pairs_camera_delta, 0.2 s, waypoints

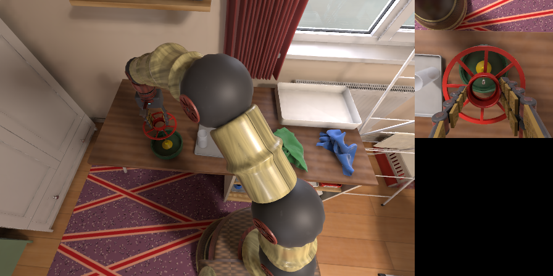R -217 -74 846, 0 50 87, -100 -2 1, 58. Camera 926, 0 -50 -86

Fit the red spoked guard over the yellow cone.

position x=+1 y=+11 z=+19 grip=-6
